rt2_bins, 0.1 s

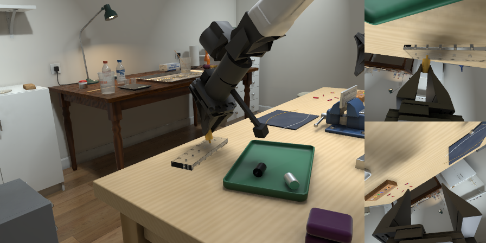R 296 -300 967, 70 6 -71, 23 93 30, 75. L 484 233 894, 67 -11 -74, 16 99 0, 17. Camera 42 768 1115, 68 -68 -27, -72 -69 -5

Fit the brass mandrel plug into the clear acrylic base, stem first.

0 128 128 128 128 128 128 0 126 128 128 125 116 128 231
